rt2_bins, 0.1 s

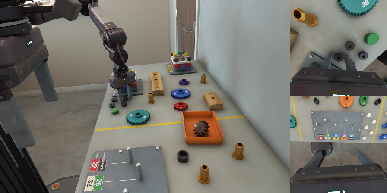R 340 -437 313, 0 0 -100, 0 -100 0, 110. L 459 110 14, 0 0 -100, -90 -43 0, 40. Base. Camera 483 -712 470, 8 87 -49, 99 -14 -9

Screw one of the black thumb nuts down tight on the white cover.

0 128 128 128 128 128 128 0 128 128 128 128 128 128 215 128 128 128
